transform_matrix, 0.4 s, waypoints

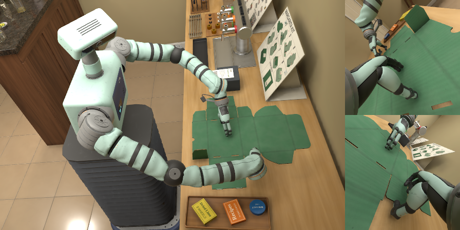R 607 -159 6, 4 16 -99, 25 95 17, 30, tips 14 10 91, 13 67 91, 5 37 62. L 503 43 14, 1 0 -100, -25 97 0, 69, tips 13 1 105, 18 -82 105, 4 -79 104. Base. Camera 490 -916 1116, -15 69 -71, 98 4 -18
right matrix: -0.966 0.253 0.045 0.607 0.257 0.952 0.164 -0.159 -0.001 0.170 -0.985 0.006; gripper: 0.030; thumb: 0.014 0.010 0.091; index: 0.013 0.067 0.091; middle: 0.005 0.037 0.062
left matrix: -0.968 -0.250 0.006 0.503 -0.250 0.968 -0.001 0.043 -0.006 -0.002 -1.000 0.014; gripper: 0.069; thumb: 0.013 0.001 0.105; index: 0.018 -0.082 0.105; middle: 0.004 -0.079 0.104
base: 0.000 0.000 0.000

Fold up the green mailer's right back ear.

right matrix: -0.966 0.255 0.044 0.608 0.259 0.951 0.168 -0.146 0.001 0.174 -0.985 0.037; gripper: 0.028; thumb: 0.016 0.012 0.090; index: 0.013 0.068 0.091; middle: 0.005 0.037 0.063
left matrix: -0.969 -0.249 0.002 0.502 -0.249 0.969 0.000 0.046 -0.002 0.000 -1.000 0.004; gripper: 0.073; thumb: 0.013 0.003 0.104; middle: 0.004 -0.082 0.105
